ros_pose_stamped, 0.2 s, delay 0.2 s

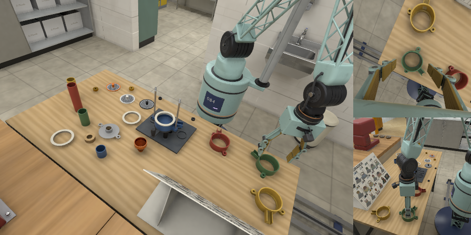R 426 413 100, 0 0 -100, 35 -94 0, 116. Base. Camera 1130 256 774, -64 -32 -70, -54 83 11
pose: {position: {x: 0.4260, y: 0.4126, z: 0.1001}, orientation: {x: -0.984, y: -0.179, z: 0.002, w: 0.000}}
gripper: {position: 0.1157}
base: {forward: 0.0000, left: 0.0000, turn_left: 0.000}

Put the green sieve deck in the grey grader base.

pose: {position: {x: 0.4267, y: 0.4130, z: 0.0571}, orientation: {x: -0.984, y: -0.179, z: 0.002, w: 0.000}}
base: {forward: -0.0001, left: -0.0001, turn_left: 0.000}
